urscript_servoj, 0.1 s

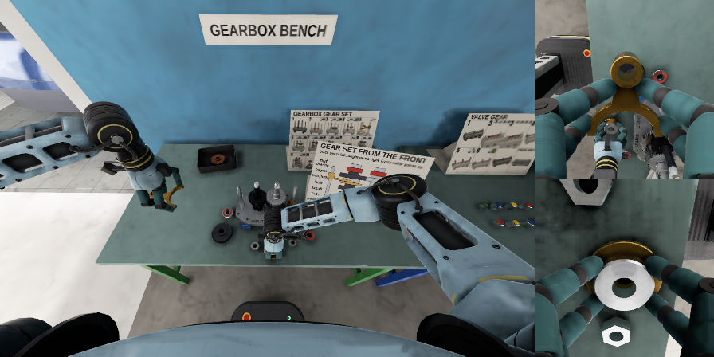R joints 68 13 -119 91 -115 59 90, 347 -20 22, 0 0 -100, -100 1 0, 33, tips 19 -25 130, 19 24 131, -19 25 130, -19 -26 130. L joints 111 72 -109 125 -85 87 51, 392 272 320, 0 0 -100, 100 0 0, 15, tips 19 16 129, 19 -14 128, -19 -37 131, -19 38 131. Torso joints 854. Base. Head 0 52. Camera 130 2 728, 62 0 -78, 0 -100 0
servoj([1.1945, 0.2299, -2.0683, 1.5802, -2.0076, 1.0339, 1.5746]) # right
rq_move(180) # right
set_thumb([0.019, -0.025, 0.130]) # right
set_index([0.019, 0.024, 0.131]) # right
set_middle([-0.019, 0.025, 0.130]) # right
set_ring([-0.019, -0.026, 0.130]) # right
servoj([1.9395, 1.2636, -1.9052, 2.1758, -1.4763, 1.5193, 0.8931]) # left
rq_move(222) # left
set_thumb([0.019, 0.016, 0.129]) # left
set_index([0.019, -0.014, 0.128]) # left
set_middle([-0.019, -0.037, 0.131]) # left
set_ring([-0.019, 0.038, 0.131]) # left
set_torso([0.854])
set_base([0.000, 0.000, 0.0000])
set_head([0.0014, 0.8990])

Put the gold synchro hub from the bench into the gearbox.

servoj([1.1994, 0.2329, -2.0661, 1.5880, -2.0047, 1.0384, 1.5757]) # right
rq_move(218) # right
set_thumb([0.018, -0.013, 0.127]) # right
set_index([0.019, 0.004, 0.123]) # right
set_middle([-0.019, 0.005, 0.124]) # right
set_ring([-0.019, -0.007, 0.124]) # right
servoj([1.9402, 1.2636, -1.9047, 2.1761, -1.4759, 1.5203, 0.8933]) # left
rq_move(255) # left
set_thumb([0.019, 0.014, 0.127]) # left
set_index([0.019, -0.011, 0.127]) # left
set_middle([-0.019, -0.014, 0.126]) # left
set_ring([-0.019, 0.016, 0.127]) # left
set_base([0.000, 0.000, -0.0005])
